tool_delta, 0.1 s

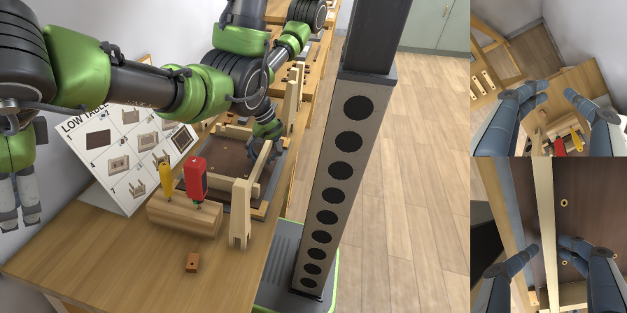R 87 597 759, -8 100 4, -95 -9 31, 29, tips 0 -24 145, 12 23 146, -12 22 147. L -281 298 262, -21 97 -13, -63 -3 78, 24, tips 0 32 145, 12 -8 146, -12 -8 146. Base. Camera 1413, 0 61 79, 100 0 0

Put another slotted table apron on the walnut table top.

R500500500500500500503t500498500i500502500m500502500 L500500500500500500499t500500500i500499500m500499500 B500500500
